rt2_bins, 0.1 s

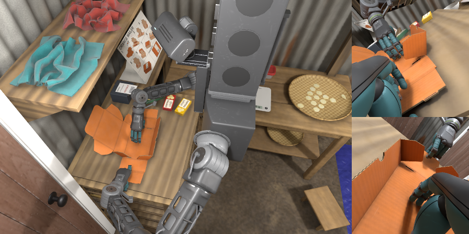R 419 -73 27, 1 1 -100, -1 100 1, 83, tips 15 -2 125, 21 96 125, 4 97 125, -12 97 121. L 409 193 17, 1 -24 -97, -4 97 -24, 30, tips 16 -16 107, 16 -78 107, 6 -43 74, -10 -40 66. Base. Camera 65 652 1216, 12 -59 -80, -98 -19 -2

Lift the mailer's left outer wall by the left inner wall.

0 128 128 128 128 128 128 73 128 127 128 128 128 128 128 128 128 128 128 128 128 123 127 131 128 128 177 128 128 128 128 128 128 128 128 128 128 128 128 128 128 128
